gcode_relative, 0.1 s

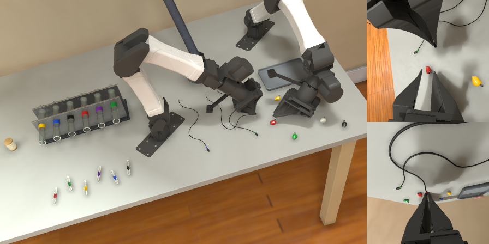R 293 -79 36, 47 44 -77, -70 72 -2, 5. L 366 -41 42, -27 -56 -78, -38 81 -45, 26. Camera 829 -808 1126, -50 40 -77, 76 62 -17

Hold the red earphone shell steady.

T1 G91 G1 X0.0 Y0.0 Z0.0 A0.0 B0.0 C0.0 S0.1
T2 G91 G1 X2.3 Y2.8 Z-2.7 A-2.2 B-4.0 C-7.0 S21.5
